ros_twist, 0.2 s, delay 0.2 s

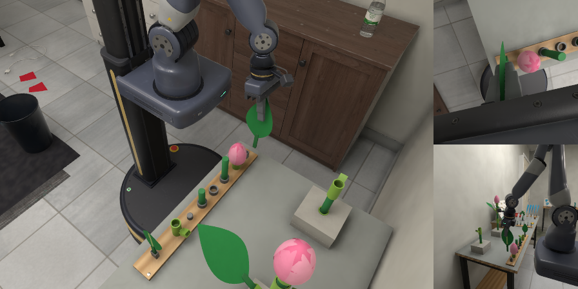R 363 20 215, 21 -13 -97, 0 -99 13, 3. Base. Camera 641 -575 850, -38 52 -77, 79 61 2

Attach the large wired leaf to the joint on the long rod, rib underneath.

twist: {linear: {x: 0.174, y: 0.072, z: 0.068}, angular: {x: -0.71, y: 0.01, z: 0.00}}
gripper: {position: 0.000}
cmd_vel: {linear: {x: 0.000, y: 0.000}, angular: {z: 0.00}}
